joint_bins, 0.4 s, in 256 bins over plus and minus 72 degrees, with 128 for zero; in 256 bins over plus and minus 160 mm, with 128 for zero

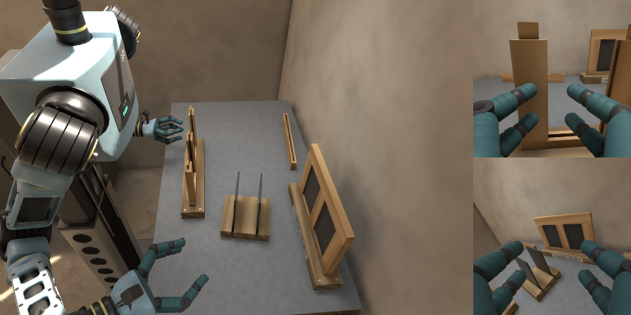R joints -37 -1 67 127 -64 90 -145, 266 -370 357, 80 58 -15, 52 -80 -30, 59, tips 19 -38 131, 19 38 131, -19 38 131, -19 -38 131. L joints -45 54 -51 101 63 83 53, 189 266 151, 100 -8 -1, -8 -100 -1, 30, tips 18 23 130, 19 -23 130, -19 -23 130, -19 23 131. Torso joints 881. Base. Camera 324 -608 880, 8 70 -71, 100 -8 3

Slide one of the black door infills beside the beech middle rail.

128 128 128 128 128 128 128 136 128 128 128 128 128 128 128 128 128 128 128 128 128 133 119 141 108 114 116 0 128 122 127 128 136 125 128 136 125 128 120 125 128 128 128 128
